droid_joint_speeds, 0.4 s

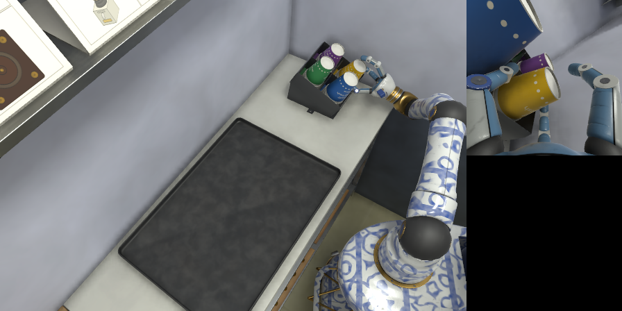R joints 104 72 10 71 108 89 -86, 192 -658 146, 85 -42 33, -53 -71 47, 90, tips 0 -54 146, 44 26 147, -46 26 146. Torso joints 462. Base. Camera 399 397 1111, 15 -54 -83, -98 -16 -7

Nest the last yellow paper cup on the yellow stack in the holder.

[0.01, -0.04, 0.00, 0.04, 0.00, 0.01, 0.00, 0.36, 0.000, 0.005, 0.001, 0.000, 0.000, 0.000, 0.004, -0.001, 0.001, 0.000, 0.000, 0.000, 0.000]
